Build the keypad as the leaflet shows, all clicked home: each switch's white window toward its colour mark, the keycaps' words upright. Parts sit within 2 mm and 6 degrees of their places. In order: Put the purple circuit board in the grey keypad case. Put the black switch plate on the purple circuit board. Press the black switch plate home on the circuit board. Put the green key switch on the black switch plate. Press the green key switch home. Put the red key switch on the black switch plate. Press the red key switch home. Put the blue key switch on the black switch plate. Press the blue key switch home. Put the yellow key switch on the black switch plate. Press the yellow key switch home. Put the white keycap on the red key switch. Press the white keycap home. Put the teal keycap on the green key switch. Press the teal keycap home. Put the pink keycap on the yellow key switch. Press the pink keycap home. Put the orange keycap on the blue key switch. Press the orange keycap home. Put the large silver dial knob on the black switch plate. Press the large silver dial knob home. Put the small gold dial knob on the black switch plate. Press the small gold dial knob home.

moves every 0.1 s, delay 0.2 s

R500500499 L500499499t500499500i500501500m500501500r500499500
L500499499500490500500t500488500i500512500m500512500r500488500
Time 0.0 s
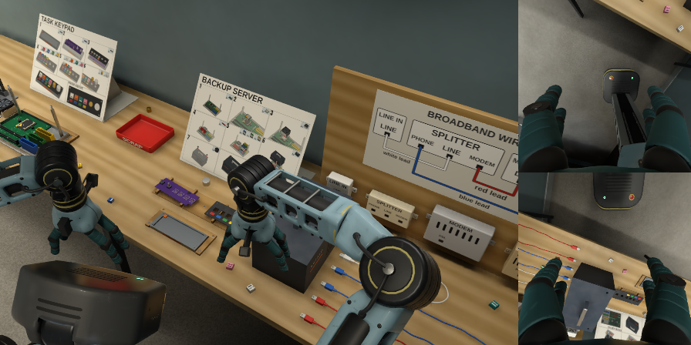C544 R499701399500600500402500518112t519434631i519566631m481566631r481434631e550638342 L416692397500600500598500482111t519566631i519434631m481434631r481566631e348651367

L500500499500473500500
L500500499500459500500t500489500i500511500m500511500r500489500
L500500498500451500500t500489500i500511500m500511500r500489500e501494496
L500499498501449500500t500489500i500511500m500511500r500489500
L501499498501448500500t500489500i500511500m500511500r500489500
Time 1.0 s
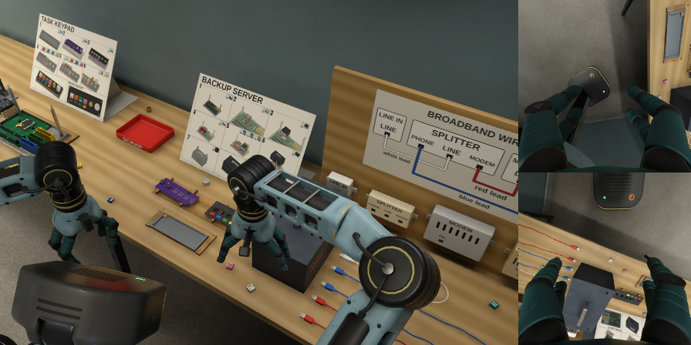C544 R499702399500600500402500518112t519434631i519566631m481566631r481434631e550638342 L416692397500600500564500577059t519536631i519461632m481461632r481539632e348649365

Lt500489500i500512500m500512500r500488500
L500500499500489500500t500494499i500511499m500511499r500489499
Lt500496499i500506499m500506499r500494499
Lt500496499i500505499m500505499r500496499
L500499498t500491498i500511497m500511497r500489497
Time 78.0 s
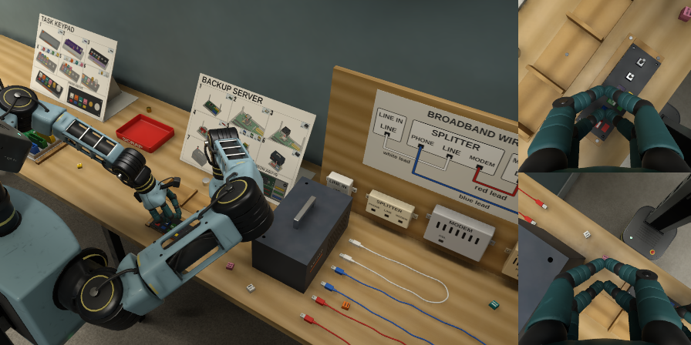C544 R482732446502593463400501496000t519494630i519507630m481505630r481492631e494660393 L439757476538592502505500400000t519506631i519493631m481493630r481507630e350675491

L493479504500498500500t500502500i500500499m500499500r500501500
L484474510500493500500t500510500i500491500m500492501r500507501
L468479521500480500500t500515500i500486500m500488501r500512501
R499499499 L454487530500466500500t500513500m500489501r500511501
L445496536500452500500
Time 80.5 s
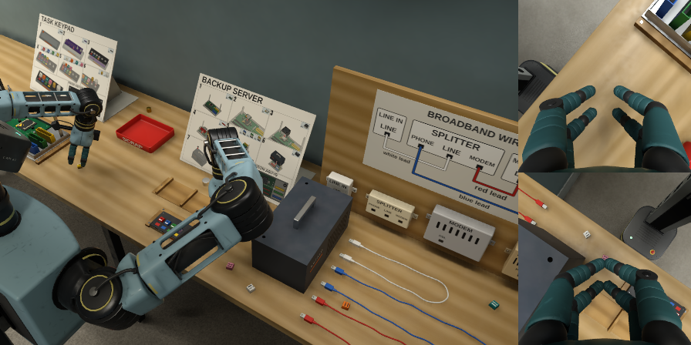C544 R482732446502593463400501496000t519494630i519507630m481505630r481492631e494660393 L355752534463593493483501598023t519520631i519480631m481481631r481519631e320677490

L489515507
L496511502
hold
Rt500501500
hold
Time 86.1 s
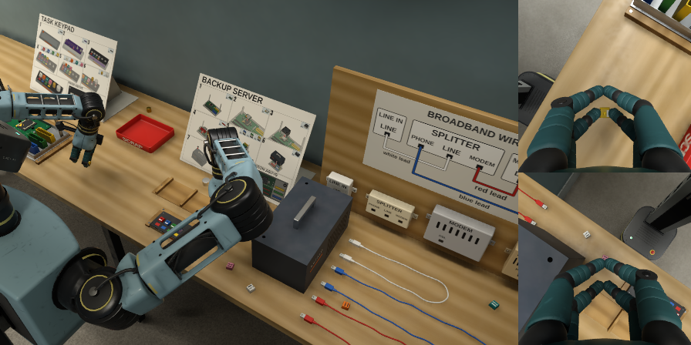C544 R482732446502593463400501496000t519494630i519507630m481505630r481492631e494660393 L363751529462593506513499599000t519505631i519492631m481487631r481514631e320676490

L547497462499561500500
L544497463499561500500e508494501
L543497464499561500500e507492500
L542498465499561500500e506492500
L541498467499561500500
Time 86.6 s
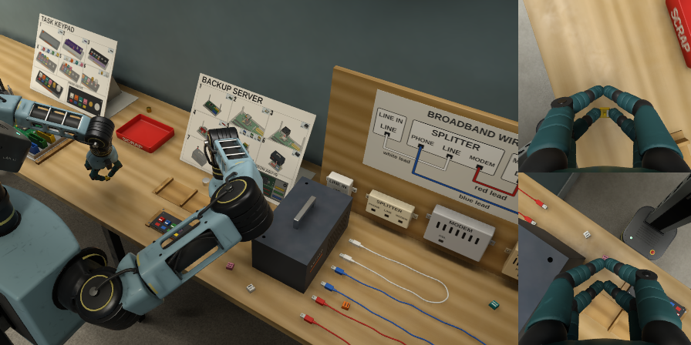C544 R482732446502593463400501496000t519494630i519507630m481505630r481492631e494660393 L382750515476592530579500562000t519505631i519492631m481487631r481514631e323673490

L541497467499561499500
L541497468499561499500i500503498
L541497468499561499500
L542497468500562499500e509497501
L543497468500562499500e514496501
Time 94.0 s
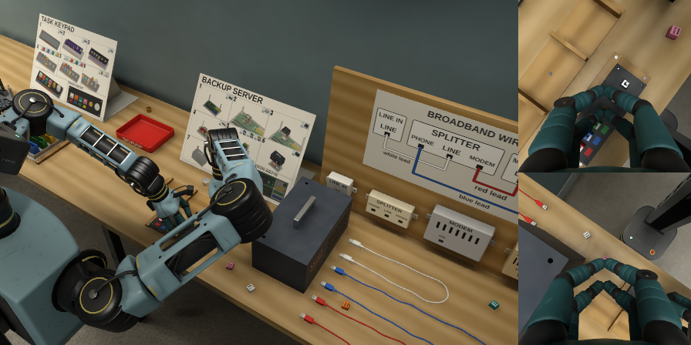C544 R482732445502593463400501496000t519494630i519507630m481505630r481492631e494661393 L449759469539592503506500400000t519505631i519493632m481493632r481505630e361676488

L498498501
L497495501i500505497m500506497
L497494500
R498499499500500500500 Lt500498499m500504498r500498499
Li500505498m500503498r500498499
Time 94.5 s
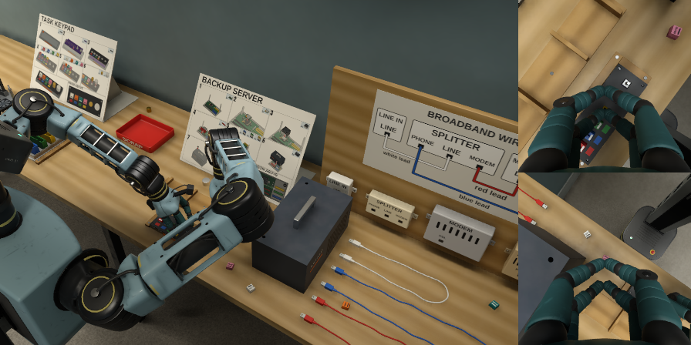C544 R482732446502593463400501496000t519494630i519507630m481505630r481492631e494661393 L448758470539592502506500400000t519506631i519493631m481495631r481505630e361675488

Lr500498499
Lr500498499
R499499499
R499497500i500497499 L499499499
R497487503500498500500t500497500i500502500m500502499r500500499 L499494499i500504498
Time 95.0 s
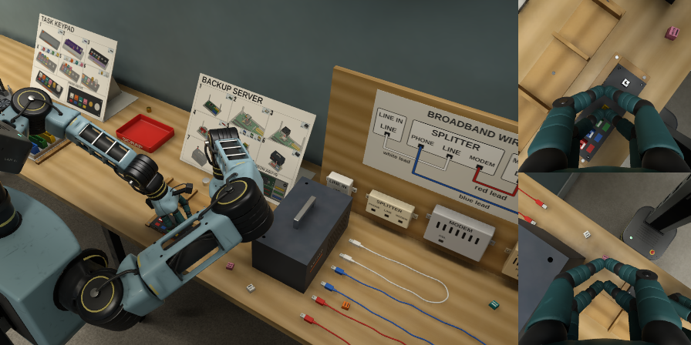C544 R482732446502593463400501496000t519494630i519507630m481505630r481492631e494661393 L448757470539592503505501400000t519506631i519493631m481493631r481506630e360675489

R494475508500495500500t500488501i500511501m500511500r500492500 L498487500
R490463510500487500500t500483501i500517501m500516501r500487501 L493478503
R486459507500478500500m500515501r500488501 L485473508
R481470493499469500500i500509500e493481498 L469475518t500498499
R478486478499464499500t500498500i500503500m500504500 L454482527
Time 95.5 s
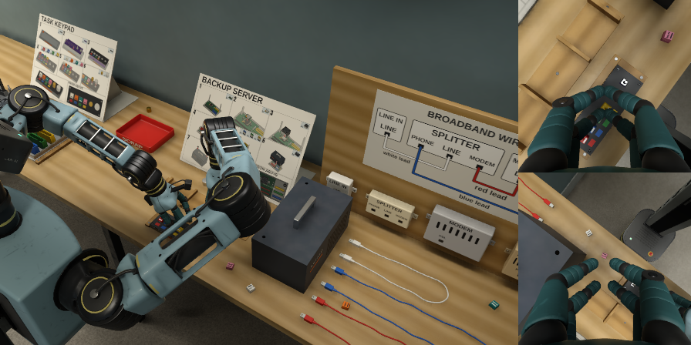C544 R480724448505593464401500488020t519481631i519517631m481515631r481484631e492658394 L447753470539592503505501400000t519506631i519493631m481493631r481506630e359673489

R478502467499460499500 L442488534
R481513463499459500500t500501500i500499500 L436493537e432496502
R488520464498458500500 L434495538e428501497
R495524467498458500500t500501500 L435496539e430503491
R505526472499458500500t500501500 L437496537
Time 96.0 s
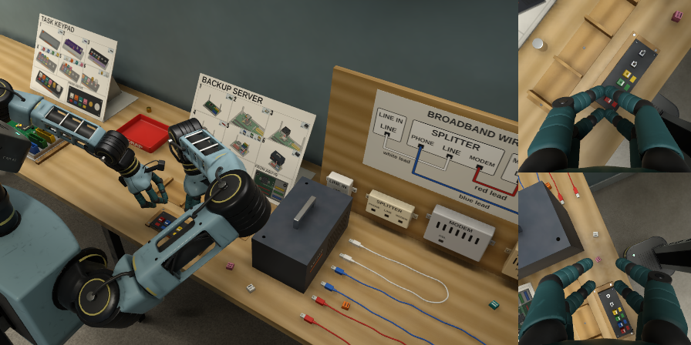C544 R473721439524593471421501439029t519477631i519523631m481521631r481479631e492652389 L427746482540592503505501400000t519506631i519493631m481493631r481506630e338669491

R513527477499458500500t500501500i500499500 L441496535
R520526482499458499500t500501500 L447497530
R526526487499458499500 L456497525t500499499
R529525490500458499500 L471498517
R532525492500458499500e516527455 L484499509
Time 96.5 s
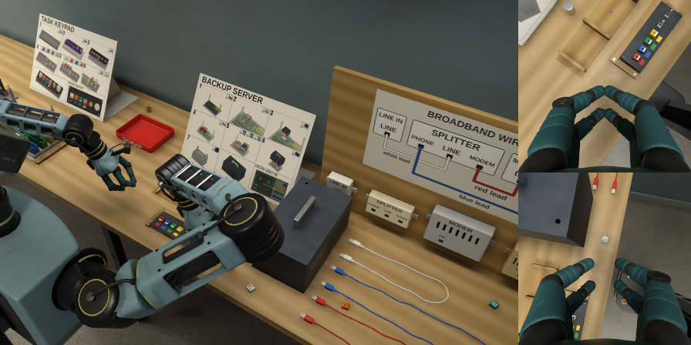C544 R476731430536592486464500407027t519478631i519522631m481521631r481479631e499656378 L405744495540592502505500400000t519506631i519493631m481493631r481506630e310672486

R533527492500458499500e515540449 Lt500498499
R534529491500459499500e512546441 Lm500503498
R533533489501461499500e505544439
R530534487501465499500e498541444
R523534487501472498500e495532455
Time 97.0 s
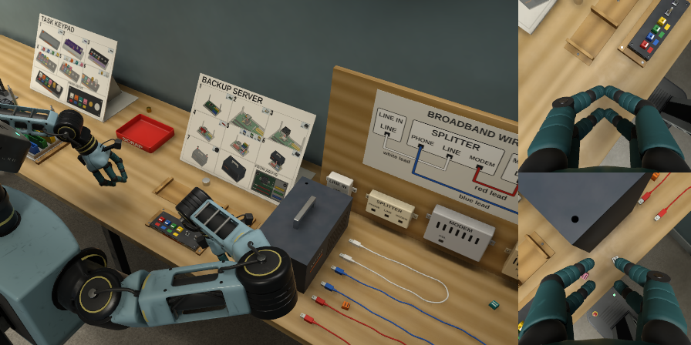C544 R489742428538592509523500403026t519479631i519521631m481521631r481479631e505669360 L397744500539592502505500400000t519507630i519493630m481493631r481506630e303674483

R517532489501480498500e495523469
R511526493501489499500e497513484
R507520497e500507495
R504512499e501504500
R501506499
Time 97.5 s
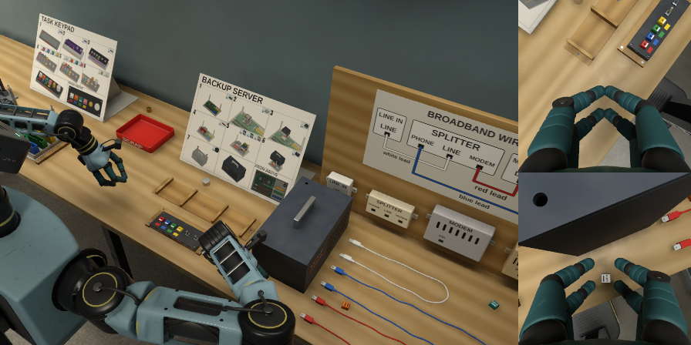C544 R498756424533591524558500419026t519479631i519521631m481521631r481479631e504681343 L397744500539592502505500400000t519507630i519493630m481493630r481506630e304674483

Lm500504499
hold
hold
hold
R500503500
R500507500
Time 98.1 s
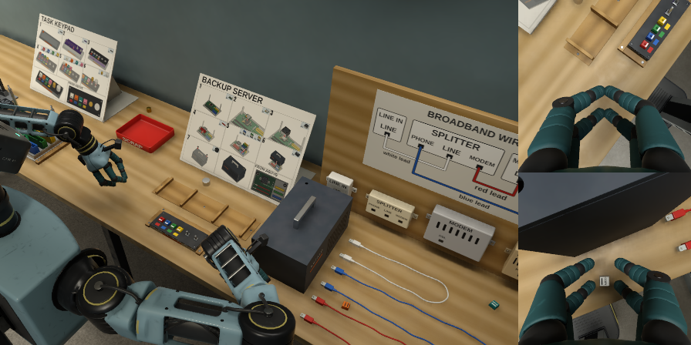C544 R499758424533591524559500419026t519479631i519521631m481521631r481479631e504682342 L397744500539592502505500400000t519507630i519493630m481493631r481506630e304674483

R500511500
R500512500
R500510500
R499508499
R499505499
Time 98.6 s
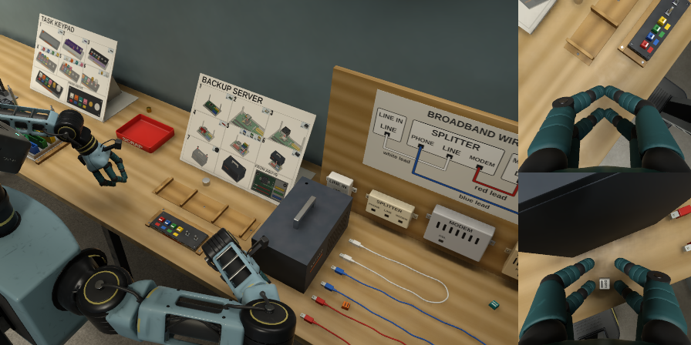C544 R499762424533591524559500419026t519479631i519521631m481521631r481479631e504682344 L397744500539592502505500400000t519507630i519493630m481493631r481507630e304674483

R499503499
hold
Rt500505500i500495500m500495500r500506500
hold
Rt500505500i500495500m500495500
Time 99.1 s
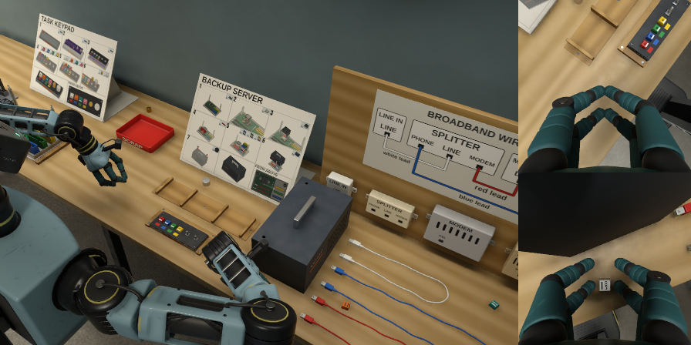C544 R499764424533591524559500419026t519479631i519521631m481521631r481479631e505683345 L397744500539592502505500400000t519507630i519493630m481493631r481507630e304674483

Rt500505500i500495500m500495500r500506500
Rt500505500i500495500m500495500r500506500
Rt500505500i500495500m500495500
Rt500505500i500495500m500499500r500501500
Rt500505500i500495500m500500499r500500499
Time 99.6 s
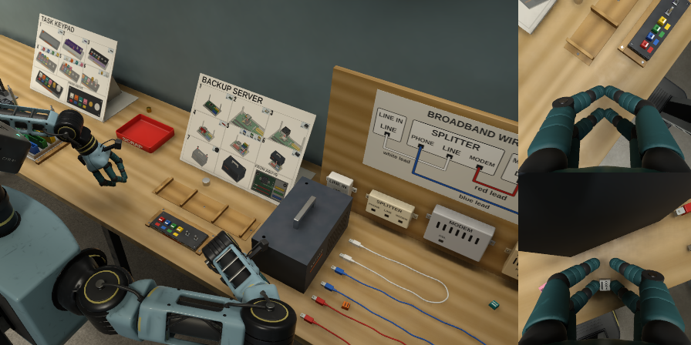C544 R499764424533591524559500419010t519487631i519514631m481515631r481486632e505683345 L397744500539592502505500400000t519507630i519493630m481493631r481507630e304674483

Rt500505500i500495500m500500499
Rt500505500i500495500
Ri500495500
Rt500502498i500496498m500494498r500506498
Rt500502498
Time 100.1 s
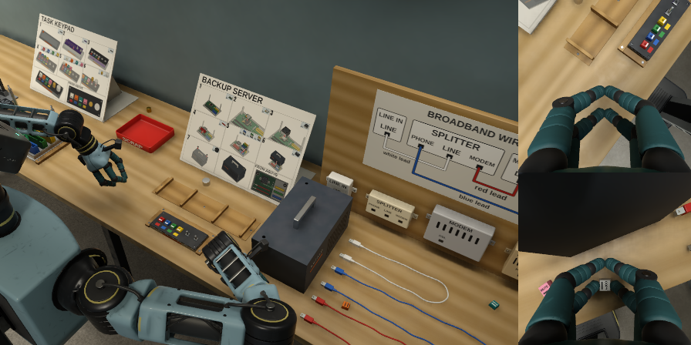C544 R499764424533591524559500419000t519494632i519508632m481515631r481485631e505683345 L397744500539592502505500400000t519507630i519493630m481493631r481507630e304674483

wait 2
R500498499
R500495499
R498483500500498500500
R495472503500496500500
R482466513500489500500
R469467524500481500500
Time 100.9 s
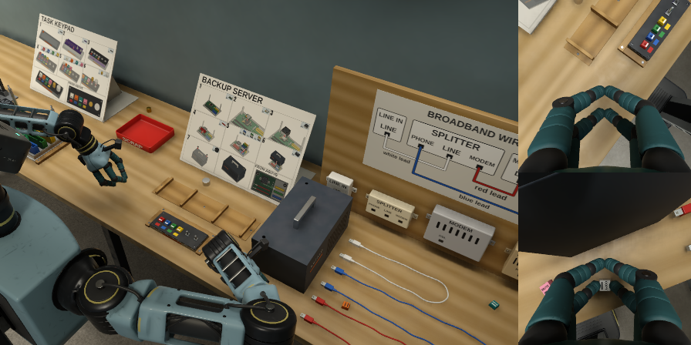C544 R499762424533591524559500419000t519494630i519507631m481515631r481486631e504683344 L398744500539592502505500400000t519507630i519493630m481493631r481507630e304674483

R455476535500471500500
R449485541500464500500e506488541
R445491543500458500500e504488546
R443493544500454500500e502487548
R443494544500451500500e500488547
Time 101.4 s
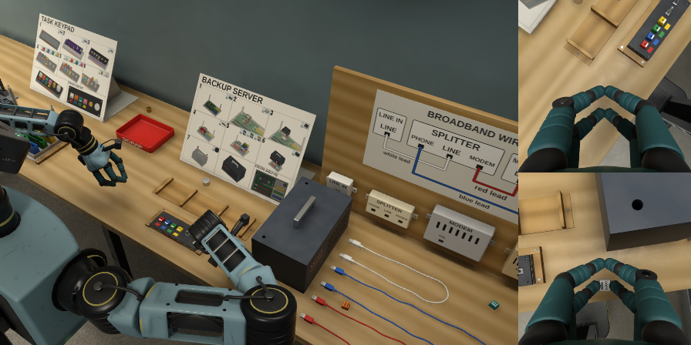C544 R489751432526591531576500435000t519494630i519507631m481515631r481486631e506679351 L397744500539592502505500400000t519507630i519493630m481493631r481507630e304674483

R443494544501449501500e495490550
R443494545501448501500
R444494545501448501500
R444494546501449501500
R444494546501451501500
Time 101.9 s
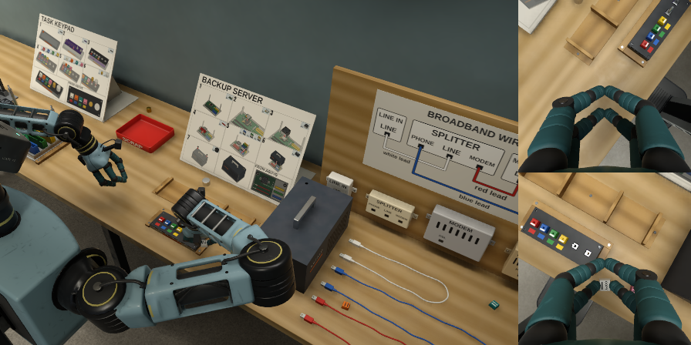C544 R465749451503592539600499495000t519494630i519507630m481514631r481486631e505674371 L397744500539592502505500400000t519507630i519493630m481493631r481507630e304674483

R444494545501455502500
R446495543501459502500
R451500538501466502500
R458506533501473501500
R470514524501481501500
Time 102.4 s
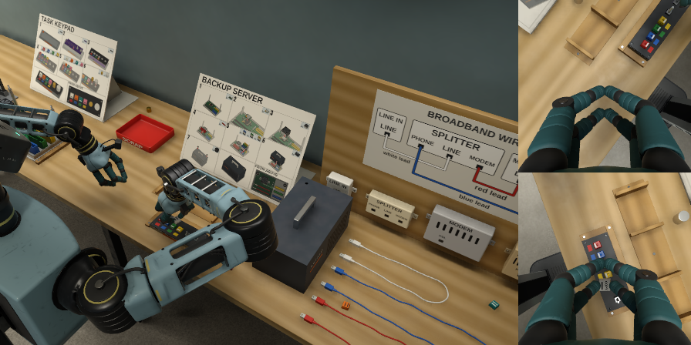C544 R439746471475592530576500565000t519494630i519507630m481514631r481486631e497675395 L397744500539592502505500400000t519507630i519493630m481493631r481507630e304674483

R481521515502488501500e482515522
R491522507502493501500
R497519502
R500512499501499500500
hold
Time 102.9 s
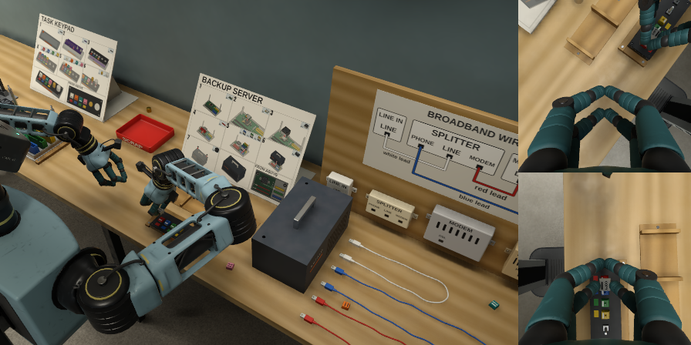C544 R427752481466591522555501583000t519494630i519507630m481514631r481486631e487681407 L397744500539592502505500400000t519507630i519493630m481493631r481507630e303674483

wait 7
R501499499
hold
hold
hold
R501501498499500499500
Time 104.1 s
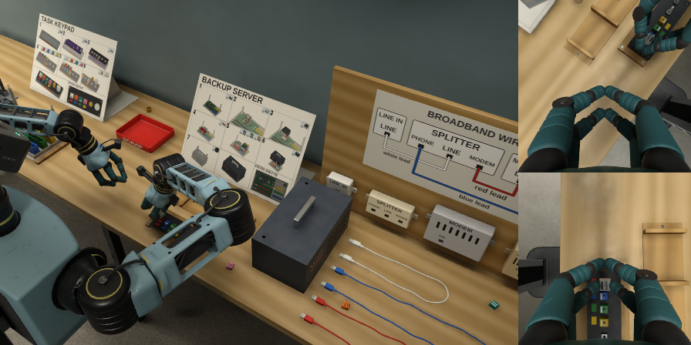C544 R427755481466591522555500584000t519494630i519507630m481514631r481486631e487683408 L397744500539592502505500400000t519507630i519493630m481493631r481507630e303674483

R501503497499501499500
R501505497
R500505497
R500505498
R500504498
hold
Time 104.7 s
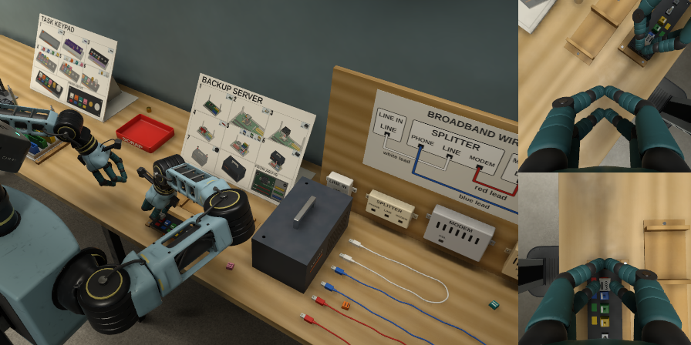C544 R427757480467592522555500583000t519494630i519507630m481514631r481486631e487683408 L397744500539592502505500400000t519507630i519493630m481493631r481507630e303674483

R500502499
R501501499
hold
hold
hold
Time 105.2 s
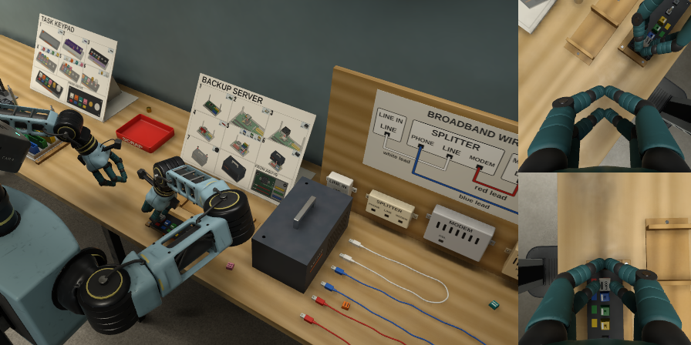C544 R427758480467592522555500583000t519494630i519507630m481514631r481486631e487684408 L397744500539592502505500400000t519507630i519493630m481493631r481507630e303674483

Rt500498500i500500499m500498499r500503499
Rt500492500i500507500m500501500r500499500
Rt500488500i500511500m500504500r500496500
Ri500511501m500504500r500495500
Rt500494501
Rr500498500
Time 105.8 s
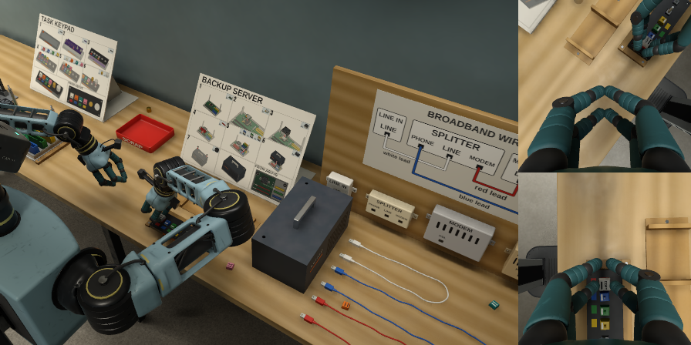C544 R427758480467592522555500583008t519487630i519512630m481516631r481484631e487684408 L397744500539592502505500400000t519507630i519493630m481493631r481507630e303674483

hold
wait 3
R500496499
R500492499
R500490499
R500491499
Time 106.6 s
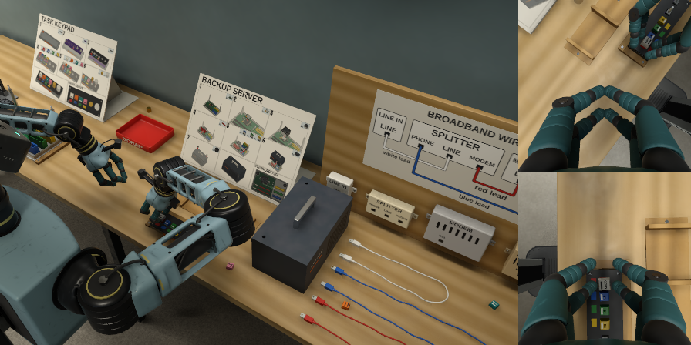C544 R427758480467592522555500583021t519481631i519519631m481519631r481481631e487683408 L397744500539592502505500400000t519507630i519493630m481493631r481507630e303674483

R500494499
hold
hold
Rt500506500i500495500m500496500r500505500
hold
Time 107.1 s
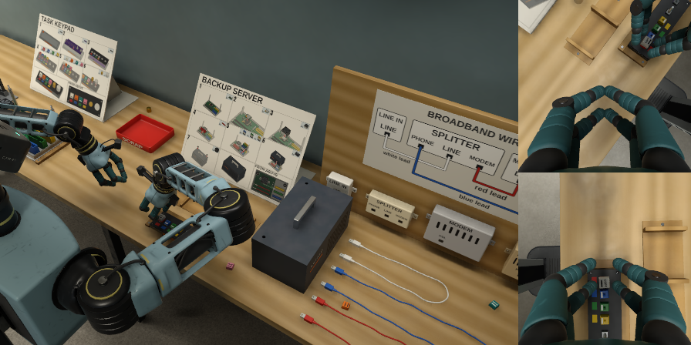C544 R427755480467592522555500583021t519481631i519519631m481519631r481481631e487682408 L397744500539592502505500400000t519507630i519493630m481493631r481507630e303674483

R499499499t500506499i500495500m500496500r500505500
Rt500506499i500495500m500496500r500505500
Rt500506500i500495500m500496500r500505500
Ri500495500m500496500r500505500
Rt500504500i500495500m500496500r500505500
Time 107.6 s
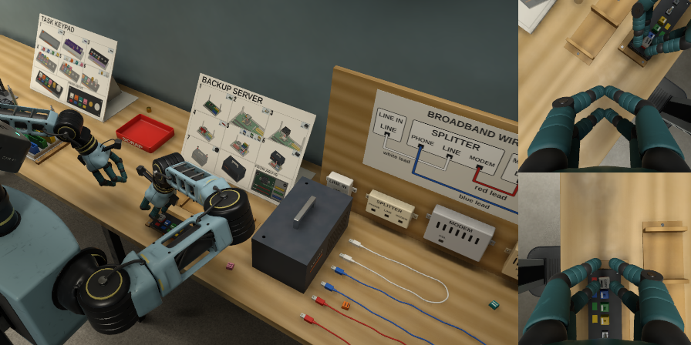C544 R427755481467592522555500583007t519489631i519513631m481514631r481487631e487682408 L397744500539592502505500400000t519507630i519493630m481493631r481507630e303674483

Rt500504500i500495500m500496500r500505500
Ri500495500m500496500r500505500
Rm500496500r500504500
Rm500496500
Rt500503499i500496498m500498499r500503499
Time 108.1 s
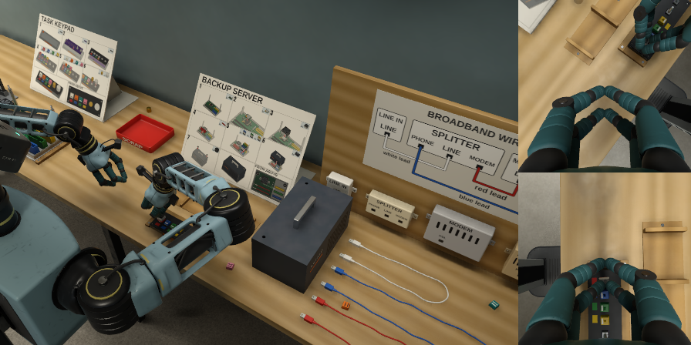C544 R427755481467592522555500583000t519494632i519508632m481509631r481494631e487682408 L397744500539592502505500400000t519507630i519493630m481493631r481507630e303674483

R500500498t500505498i500493497m500495498r500506497
R500502498
R500503499t500505498i500493497 Lm500503498
R500504499
R500505499
R500507499t500504498
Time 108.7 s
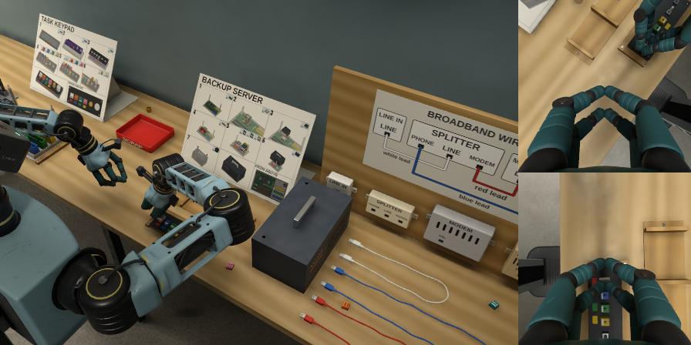C544 R427755480467592522555500583000t519495632i519507632m481508631r481495631e487682408 L397744500539592502505500400000t519507630i519493630m481493631r481507630e303674483

R500508500i500494497 Lr500498499
R500509500
hold
Rt500503498
L501500500
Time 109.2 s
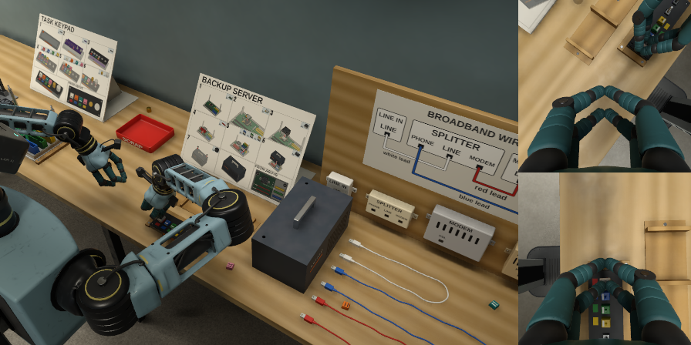C544 R426756480467592521555500583000t519495631i519507632m481508631r481495630e486683408 L397744499539592502505500400000t519507630i519493630m481493630r481507630e304674483

R501508500
R501507500i500495498 Lm500504499
R501503500
R502499500t500503499
R502496500 Lr500497499
R502494499t500502499r500505499
hold
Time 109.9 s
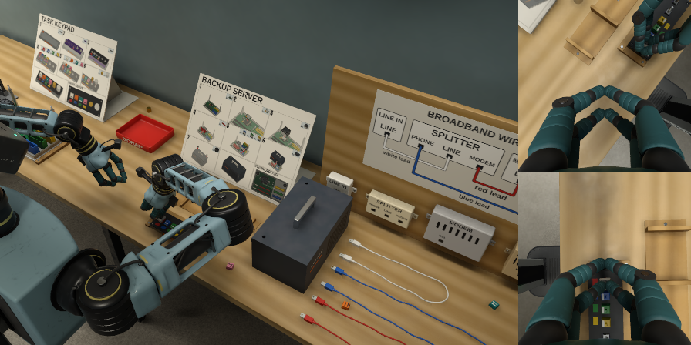C544 R426756480467592521555501583000t519495631i519507631m481508631r481495630e486683408 L397744500539592502505500400000t519507630i519493630m481494631r481507630e304674483

Ri500496498
hold
R500499499
Rm500496498
Ri500496498r500504498
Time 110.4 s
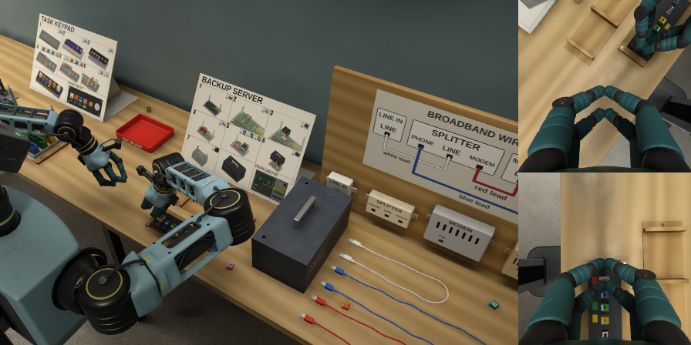C544 R427755480467592522555500583000t519494631i519507631m481508631r481495631e487682408 L397744500539592502505500400000t519507630i519493630m481494631r481507630e303674483

R500496498
R500491498
R501481497500501500500t500500499i500498498m500497498r500502499
R503472495500502500500t500493500i500506500m500504499r500494500
R508461488500510501500t500485500i500514500m500511500r500486500
